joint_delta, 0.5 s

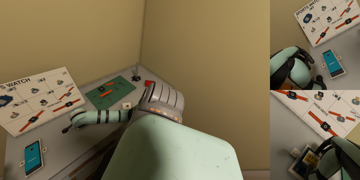R joints 16 18 -26 105 23 -99 93, 466 -173 835, 6 12 -99, 89 -47 0, 18, tips 14 18 91, 14 58 92, 6 38 53. L joints 42 56 -43 117 71 -73 71, 467 146 972, -7 -24 -97, -96 28 0, 22, tips 13 -15 91, 13 -63 92, 5 -37 62. Torso joints 312. Base. Head -67 46. Camera 55 -73 1440, 23 -64 -74, -92 -39 6

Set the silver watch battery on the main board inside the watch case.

R494511496497498529493485t500504498i501493498m500500500 L500500500500500500500501t500501500i500500500m500500500 B500500500 E501500
